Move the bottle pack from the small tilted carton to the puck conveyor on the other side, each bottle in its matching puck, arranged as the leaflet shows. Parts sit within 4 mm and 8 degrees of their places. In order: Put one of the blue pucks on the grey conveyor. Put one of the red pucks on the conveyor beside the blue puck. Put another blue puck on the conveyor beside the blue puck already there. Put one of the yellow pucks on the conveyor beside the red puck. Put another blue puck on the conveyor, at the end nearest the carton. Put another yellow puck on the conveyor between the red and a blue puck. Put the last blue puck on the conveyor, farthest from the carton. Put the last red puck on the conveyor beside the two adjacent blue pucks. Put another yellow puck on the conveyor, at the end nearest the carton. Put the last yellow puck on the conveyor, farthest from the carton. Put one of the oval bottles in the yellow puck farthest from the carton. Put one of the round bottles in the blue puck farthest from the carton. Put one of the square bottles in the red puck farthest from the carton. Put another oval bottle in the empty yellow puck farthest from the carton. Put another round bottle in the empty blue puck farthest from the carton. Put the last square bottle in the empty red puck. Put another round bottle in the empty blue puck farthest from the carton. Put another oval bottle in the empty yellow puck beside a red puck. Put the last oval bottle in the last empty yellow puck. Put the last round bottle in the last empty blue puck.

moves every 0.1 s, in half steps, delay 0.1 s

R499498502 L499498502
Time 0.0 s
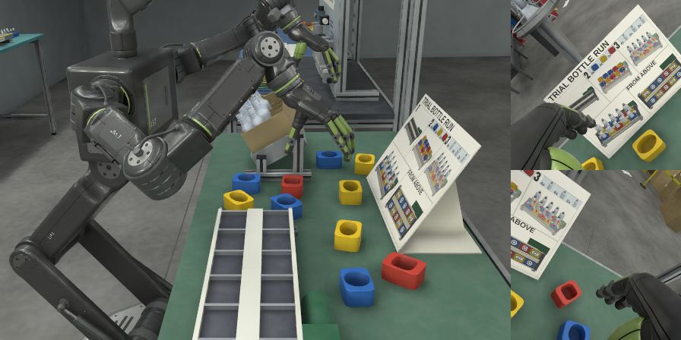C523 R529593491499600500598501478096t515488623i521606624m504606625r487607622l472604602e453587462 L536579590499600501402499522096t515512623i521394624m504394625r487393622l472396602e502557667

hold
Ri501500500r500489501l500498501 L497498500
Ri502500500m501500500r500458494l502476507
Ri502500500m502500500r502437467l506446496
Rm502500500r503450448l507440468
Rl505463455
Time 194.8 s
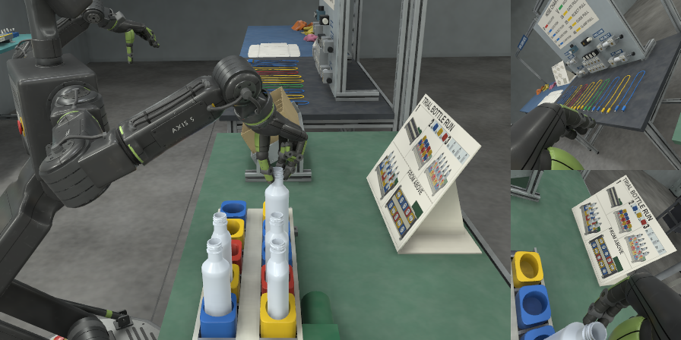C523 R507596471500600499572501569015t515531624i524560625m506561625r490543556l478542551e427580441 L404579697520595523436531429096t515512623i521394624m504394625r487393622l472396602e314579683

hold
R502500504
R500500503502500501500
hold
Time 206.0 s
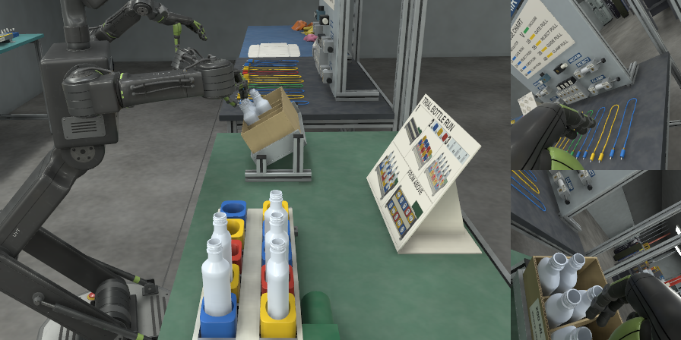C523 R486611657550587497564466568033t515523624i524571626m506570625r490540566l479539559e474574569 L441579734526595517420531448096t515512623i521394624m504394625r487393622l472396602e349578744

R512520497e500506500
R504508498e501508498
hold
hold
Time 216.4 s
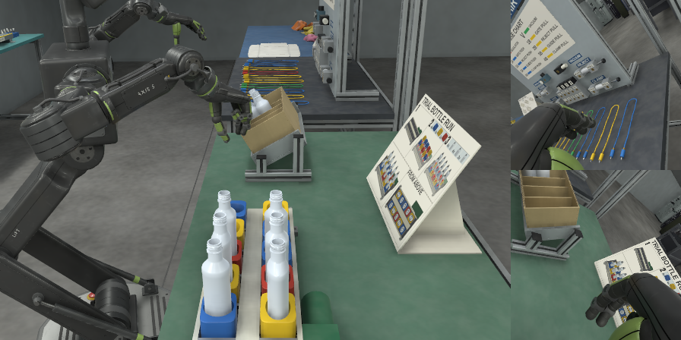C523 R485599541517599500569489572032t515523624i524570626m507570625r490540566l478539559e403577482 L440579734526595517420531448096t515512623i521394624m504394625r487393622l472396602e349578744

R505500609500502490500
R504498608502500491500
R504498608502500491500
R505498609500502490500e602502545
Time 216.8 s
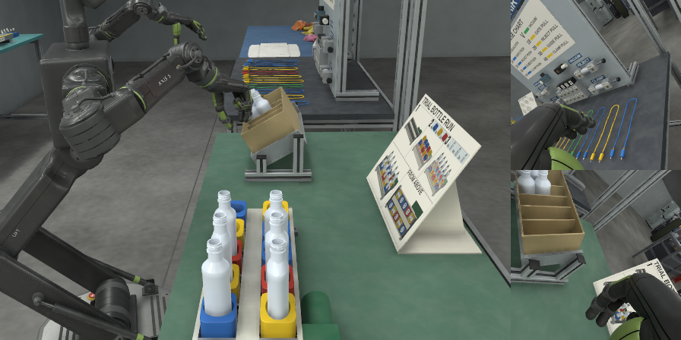C523 R487599565524597499568484571032t515523624i524570626m507570625r490540566l478539559e420578485 L440579734526595517420531448096t515512623i521394624m504394625r487393622l472396602e349578744

R505498609500502490500e606498556
R504498608500502490500
R503500609500502490500
R504498608502500488500
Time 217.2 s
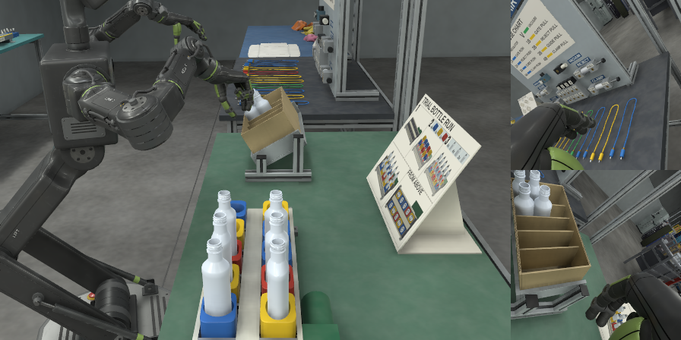C523 R488599589530595499568479570032t515523624i524570626m507570625r490540566l478539559e443578497 L441579734526595517420531448096t515512623i521394624m504394625r487393622l472396602e349579744

R503498605500500490500
R502500607500502490500e578490608
R504498608500502490500
R502498607500500490500
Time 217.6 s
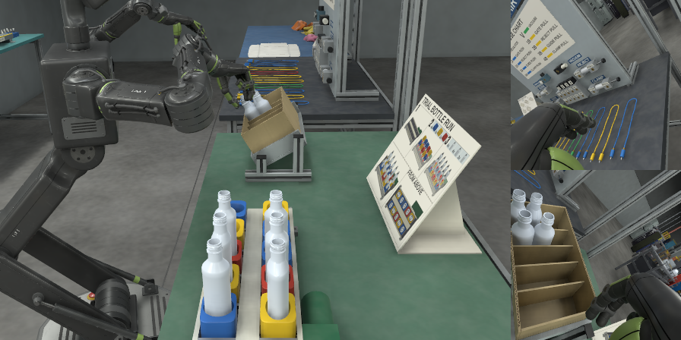C523 R490599613537593498567474570032t515523624i524570626m507570625r490540566l478539559e463577519 L441579734526595517420531448096t515512623i521394624m504394625r487393622l472396602e349579744

R502498607500500490500
R503498605500502490500
R503498605501502493500e521488611
R503498605501500493500e511486608
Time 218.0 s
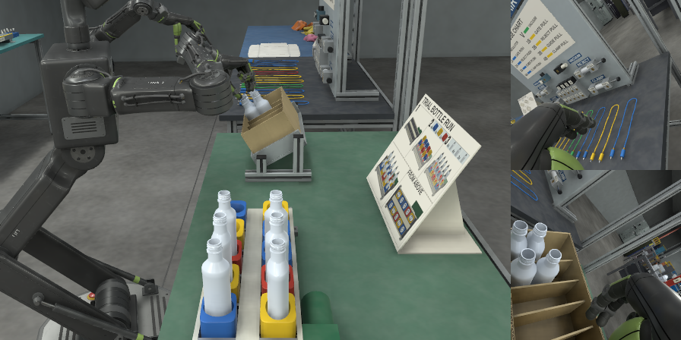C523 R491599637543590497566471569032t515523624i524570626m507570625r490540566l478539559e473576545 L441579734525595517420531448096t515512623i521394624m504394625r487393622l472396602e349579744

R503498605501500493500e503490605
R504502601501500493500
R508506593501500493500
R510512571502500494500
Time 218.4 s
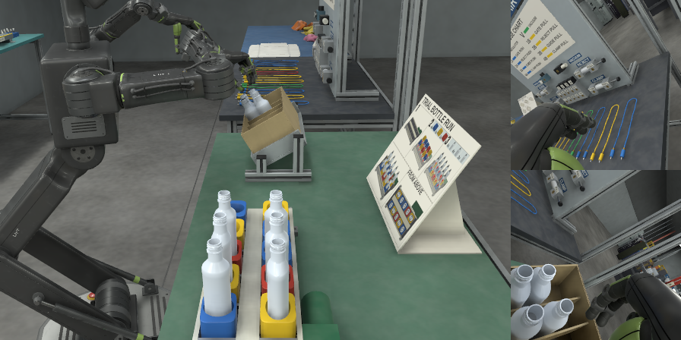C523 R493599660547588496565468569032t515523624i524570626m507570625r490540566l478539559e474573568 L441579734525595517420531448096t515512623i521394624m504394625r487393622l472396602e349578744

R512516543
R511514519
hold
R500500497
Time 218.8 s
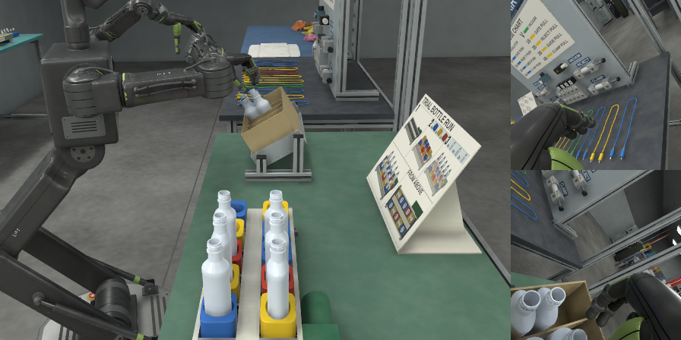C523 R495602669549587497565466569032t515523624i524570626m507570625r490540566l478539559e472575579 L441579734526595517420531448096t515512623i521394624m504394625r487393622l472396602e349578744

hold
hold
hold
hold
R498496493
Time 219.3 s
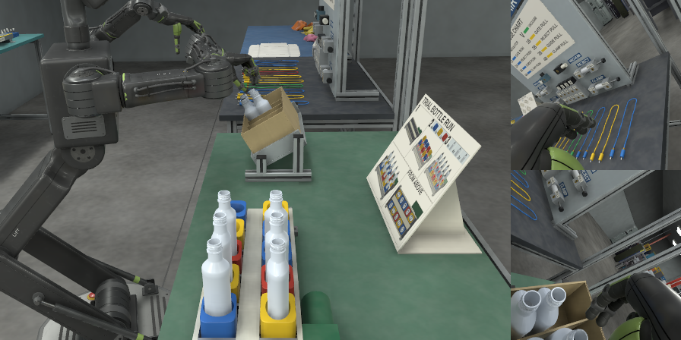C523 R495602669549587497564466569032t515523624i524570626m507570625r490540566l478539559e472576579 L441579734526595517420531448096t515512623i521394624m504394625r487393622l472396602e349578744

hold
hold
hold
R503506500
R507514501500500497500
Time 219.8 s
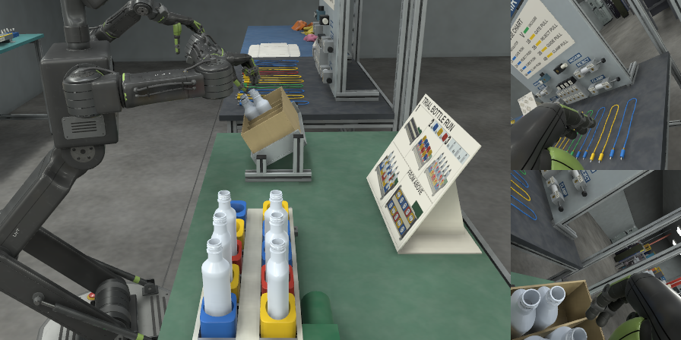C523 R495602669549587497564466569032t515523624i524570626m507570625r490540566l478539559e472576578 L441579734526595517420531448096t515512623i521394624m504394625r487393622l472396602e349578744

R516528500
R520536498e501518498
R518532497e500514497
R512520494e501508498
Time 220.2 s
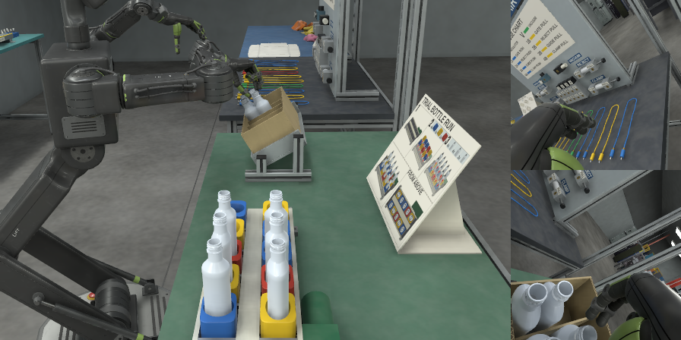C523 R498608669550587497564466569032t515523624i524570626m507570625r490540566l478539559e473579578 L441579734526595517420531448096t515512623i521394624m504394625r487393622l472396602e349578744

R505508497
hold
hold
hold
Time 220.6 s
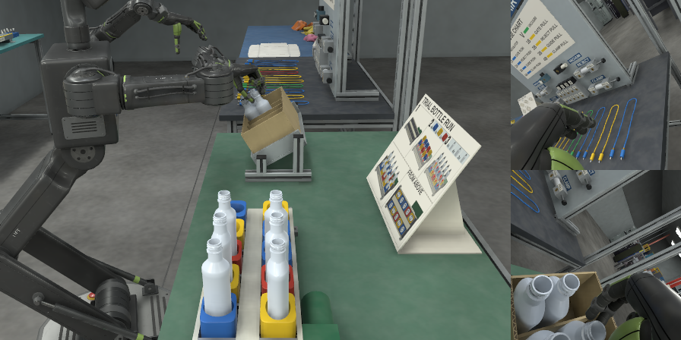C523 R500611669550586497564466569032t515523624i524570626m507570625r490540566l478539559e473580577 L441579734526595517420531448096t515512623i521394624m504394625r487393622l472396602e349579744

Rt500504501i500494500m500496501
hold
Rt500505500i500494500m500495500
Rt500506500i500494500m500494500
Rt500506500i500494500m500494500
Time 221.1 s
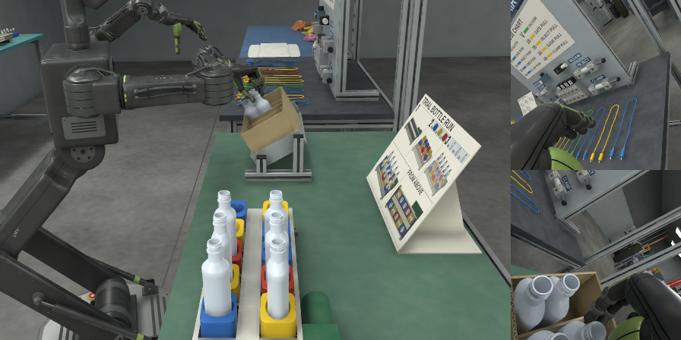C523 R500611669550587497564466569022t515528625i524564626m507565626r490540566l478539559e473580577 L441579734526595517420531448096t515512623i521394624m504394625r487393622l472396602e349579744

Rt500500499i500498500m500494500
Rt500506499i500496499m500497499
Rt501515496i499493498m499495497r500501498l501500498
Rt502520494i498491497m499494496r500500497
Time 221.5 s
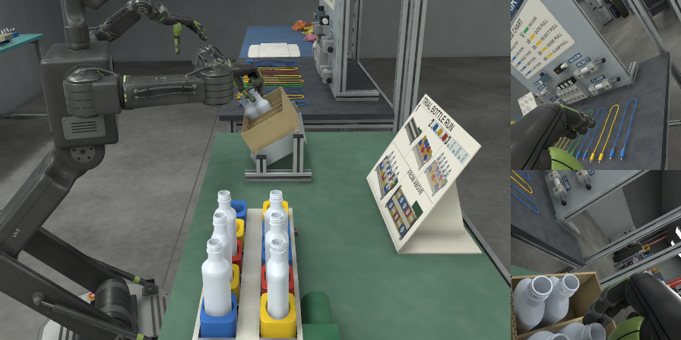C523 R500611669550586497564466569018t515529625i524561626m507561626r490540566l478539559e473580577 L441579734526595517420531448096t515512623i521394624m504394625r487393622l472396602e349579744

Rm499493496r500500497l501501497
R497496498t502518494i498490496m500491496r500500497
R491486498i499489497r500500497l501500498
R481468498t502518494i499489496r500500497l500500498
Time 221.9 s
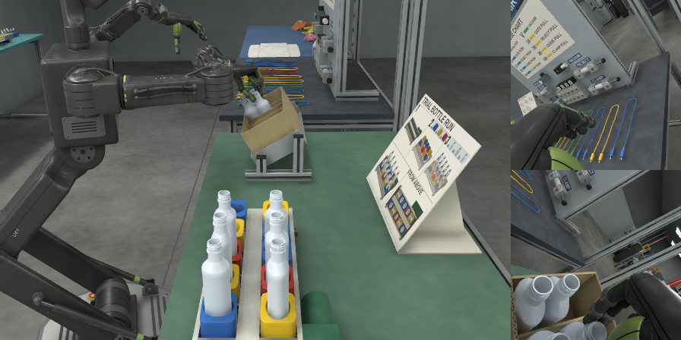C523 R500611669550587497564466569015t515531624i524561626m506561625r490540562l479540556e473580577 L441579734526595517420531448096t515512623i521394624m504394625r487393622l472396602e349579744

R468444498t502519494r500500497l500500498
R457424499i497489496l500500498
R450412501t502520494m499490497r500501497l500501498
R448412497t503520493m499490496l500501498e488444521
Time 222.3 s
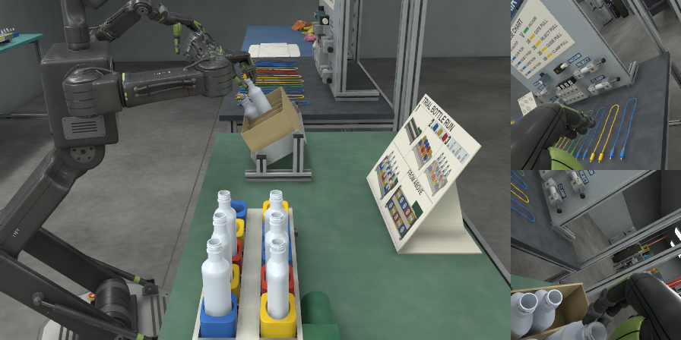C523 R493598669550586497564465569015t515531624i524560626m507561625r490540559l479540553e472574579 L441579734526595517420531448096t515512623i521394624m504394625r487393622l472396602e349579744

R460422483500502500500t503521493e491446505
R472436465499502502500i498488496r499501499l500501499
R491458431499500504500t503522493l500501499
R506474405501500506500r500501499
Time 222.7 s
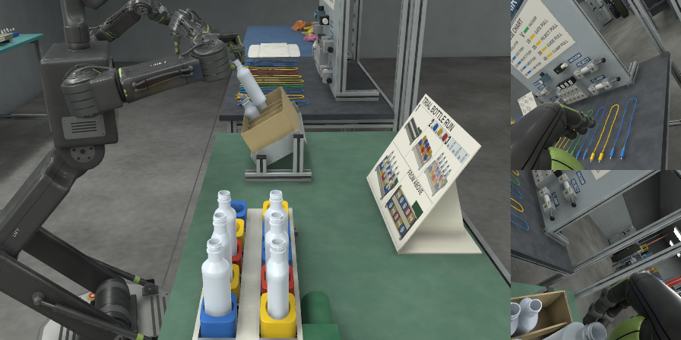C523 R485582665549587497564466569015t515531624i524560626m506561625r490541557l478541551e471564579 L441579734526595517420531448096t515512623i521394624m504394625r487393622l472396602e349579744

R515484392501500508500t503523491i498487495m500489495r500502499
R516486390500500510500t503524491
R516488393500500510500e498506399
R516490393498500509500
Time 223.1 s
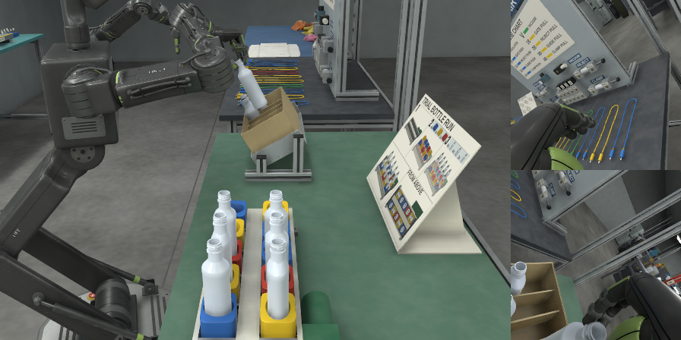C523 R488579642544590498566469569015t515531624i524560626m507561625r490543556l478542551e473565560 L441579734526595517420531448096t515512623i521394624m504394625r487393622l472396602e349579744

R515490392498500509500
R515492392500500510500
R516494393500502510500
R516496393500502510500
